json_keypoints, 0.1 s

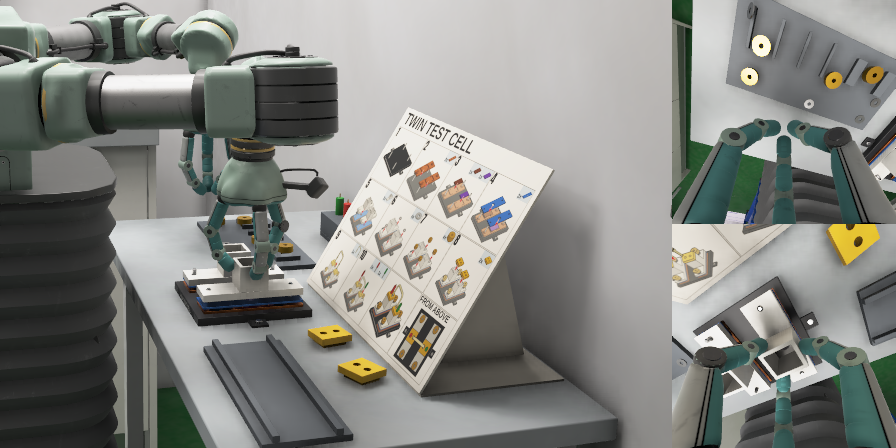R 389 -125 73, 0 2 -100, -86 -51 -1, 41, tips 0 -30 146, 24 13 146, -25 14 146. L 409 221 99, 0 0 -100, 77 -64 0, 10, tips 0 13 146, 11 -7 147, -11 -7 147. Base. Camera 10 -1537 535, 32 91 -27, 95 -32 4
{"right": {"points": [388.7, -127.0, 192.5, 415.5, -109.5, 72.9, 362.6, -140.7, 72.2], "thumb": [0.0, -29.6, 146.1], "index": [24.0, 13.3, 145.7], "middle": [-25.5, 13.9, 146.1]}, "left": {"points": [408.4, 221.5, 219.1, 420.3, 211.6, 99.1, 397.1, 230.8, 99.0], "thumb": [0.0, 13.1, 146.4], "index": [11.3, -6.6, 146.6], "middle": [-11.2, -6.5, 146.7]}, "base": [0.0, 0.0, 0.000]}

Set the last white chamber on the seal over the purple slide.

{"right": {"points": [388.8, -127.2, 186.2, 409.4, -113.4, 66.5, 369.1, -137.1, 66.0], "thumb": [-0.5, -16.0, 141.1], "index": [14.8, 6.4, 141.7], "middle": [-11.5, 2.0, 139.1]}, "left": {"points": [408.2, 221.5, 219.1, 420.2, 211.7, 99.1, 396.9, 231.0, 99.1], "thumb": [0.0, 13.8, 146.9], "index": [11.5, -6.7, 146.4], "middle": [-11.6, -6.6, 146.6]}}
